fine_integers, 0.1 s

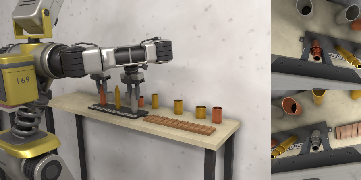R 447 -148 90, 10 0 -99, -2 -100 0, 34. L 450 74 88, 10 -1 -99, -2 -100 0, 34. Base. Camera -481 -879 393, 77 60 -22, 61 -79 -4
44663,-14753,8956,31355,-303,1614,3367,45025,7422,8848,31326,-326,1630,3396,0,0,0

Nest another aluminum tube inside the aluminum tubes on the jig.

44662,-14753,7957,31354,-298,1623,2403,45025,7423,7948,31315,-317,1635,2392,-4,-1,0
